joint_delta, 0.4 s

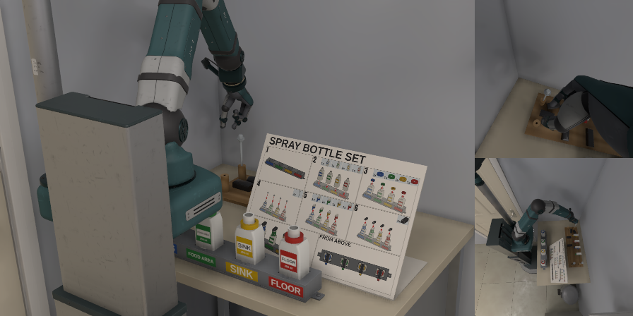R joints -20 34 103 19 42, 588 223 213, -21 35 -91, 92 -24 -30, 14, tips 15 26 124, 15 68 126, 7 43 74. Torso joints 743. Base. Camera -943 -948 889, 74 56 -38, 59 -81 -4

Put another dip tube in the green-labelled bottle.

R504559454369318499t500500500i500500500m500500499 B500500500
